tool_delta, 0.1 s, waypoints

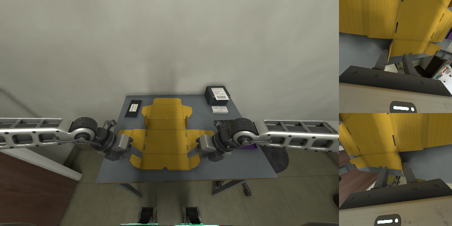R 103 454 176, -50 86 0, 86 50 -1, 40. L -139 454 179, 50 86 -1, 86 -50 -1, 40. Base. Head 0 48. Camera 1312, 0 74 67, 100 0 0

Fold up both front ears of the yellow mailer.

R500474504505500500499 L500526504495500500499 B500500500 E499499
